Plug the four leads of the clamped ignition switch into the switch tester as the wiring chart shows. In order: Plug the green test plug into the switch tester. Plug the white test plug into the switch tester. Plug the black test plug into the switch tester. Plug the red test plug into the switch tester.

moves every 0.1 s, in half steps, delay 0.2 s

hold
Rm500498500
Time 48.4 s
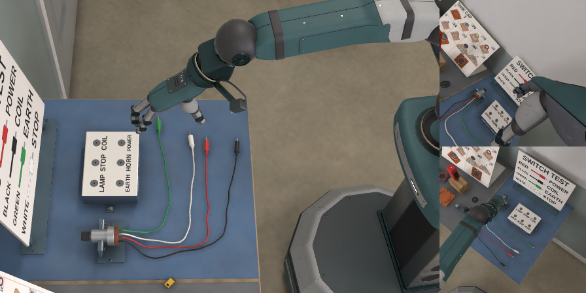C560 R490767418500600501401500484096t515488623i521606624m504606625e606710439

Ri498500500m500481499
Ri496500500m500456485
Ri495500500m501445462
Rm502459456
Ri498500500
hold
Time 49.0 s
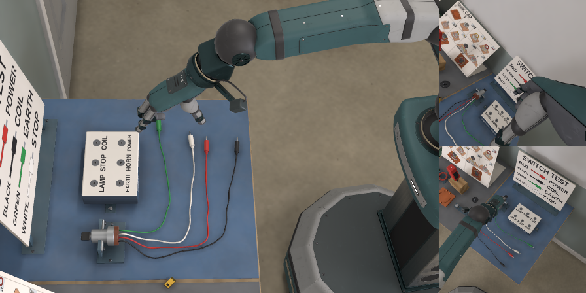C560 R490767418500600501401500484074t515488623i516605624m505548591e606710439

Rm501498493
Rt500501500i499499500m500500495
R498510509t500511501i499489501
R496524520503500500500t500514501
R494546536506500502500t500514499i500486496
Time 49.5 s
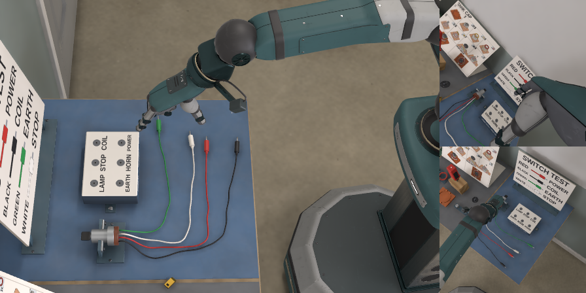C560 R490768418500600501401500484067t515491624i515601625m506543575e606710440

R491564552507498503500t500511493i500487489
R490578564509498502500t500513485i501486483
R488590572510500503500t500511485i501489487
R487598577510500503500t501511489i502490493
R486600578512498502500t501510495i501490499
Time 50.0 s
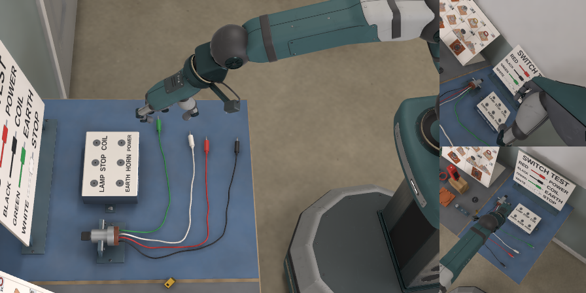C560 R488785432498600507401499483032t516514612i516578609m506544575e602712442

R487600577512498502500t501508498i501495500
R488600575510498503500t500504499i500496500
R489602574510500503500t500501500
R488604572512498502500
R489608568510498500500
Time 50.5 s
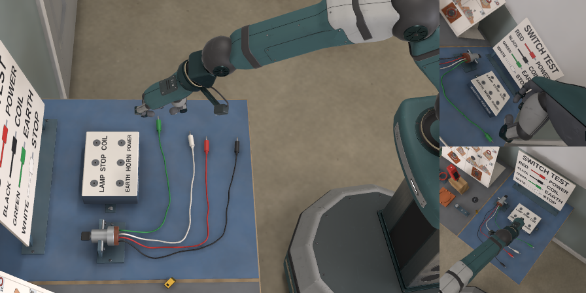C560 R484811451496599517402499482018t516524607i517569608m506544574e593718448

R488608562509498502500t500502499i500496499m500500499
R492604555509500502500t500501500i500499500m501500500
R493596543506500502500t500503499i500497499m500500499
R497580529504500501500t501501500i500502500m500500501
R499558514
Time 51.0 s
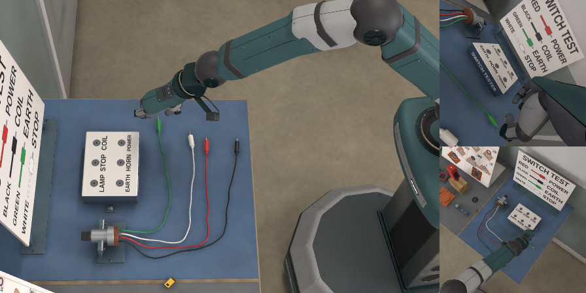C560 R481838466495597524402500481015t516525606i517566608m506543574e580731453

R499534507
R500518503
hold
R500502500
hold
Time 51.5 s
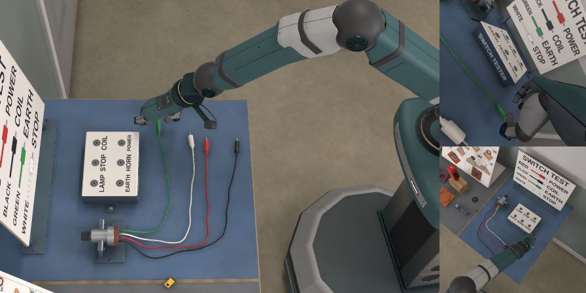C560 R481847468495597525402500481015t517526606i517568608m506543575e576736455

hold
R499502502
R499516502
R500532500
R500536500
R500528500
R500520500
